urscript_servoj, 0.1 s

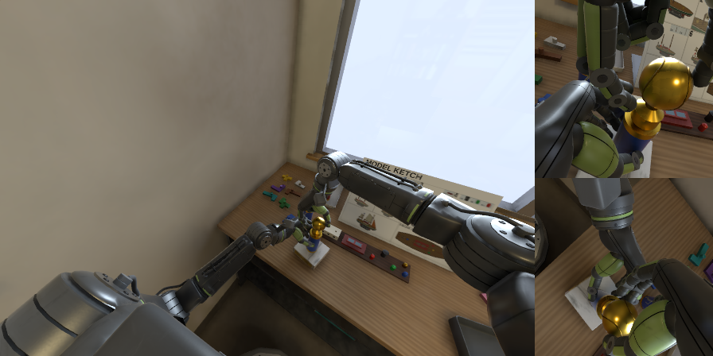R joints 86 -2 -94 60 93 -77 -29, 497 58 185, 0 -48 -88, 0 88 -48, 49, tips 15 15 125, 24 79 125, 6 79 126, -10 40 66, -21 39 59. L joints 6 18 -20 103 34 -42 48, 499 62 93, 16 -78 -61, -98 -20 -1, 33, tips 16 -22 125, 22 -70 126, 5 -69 125, -12 -63 122, -27 -66 109. Torso joints 458. Base. Head 27 39. Camera 99 40 677, 69 35 -64, 45 -89 0
servoj([1.5064, -0.0278, -1.6388, 1.0530, 1.6174, -1.3504, -0.4998]) # right
rq_move(124) # right
set_thumb([0.015, 0.015, 0.125]) # right
set_index([0.024, 0.079, 0.125]) # right
set_middle([0.006, 0.079, 0.126]) # right
set_ring([-0.010, 0.040, 0.066]) # right
set_little([-0.021, 0.039, 0.059]) # right
servoj([0.1094, 0.3079, -0.3470, 1.7989, 0.5989, -0.7411, 0.8340]) # left
rq_move(168) # left
set_thumb([0.016, -0.022, 0.125]) # left
set_index([0.022, -0.070, 0.126]) # left
set_middle([0.005, -0.069, 0.125]) # left
set_ring([-0.012, -0.063, 0.122]) # left
set_little([-0.027, -0.066, 0.109]) # left
set_torso([0.458])
set_base([0.000, 0.000, 0.0000])
set_head([0.4706, 0.6869])

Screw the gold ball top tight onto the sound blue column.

servoj([1.4941, -0.0512, -1.6336, 1.0308, 1.6611, -1.4075, -0.9909]) # right
rq_move(125) # right
set_ring([-0.010, 0.040, 0.065]) # right
servoj([0.1069, 0.3055, -0.3517, 1.7843, 0.5997, -0.7294, 0.8267]) # left
rq_move(207) # left
set_thumb([0.017, -0.044, 0.119]) # left
set_index([0.020, -0.055, 0.122]) # left
set_middle([0.005, -0.063, 0.123]) # left
set_torso([0.461])
set_head([0.4682, 0.6874])
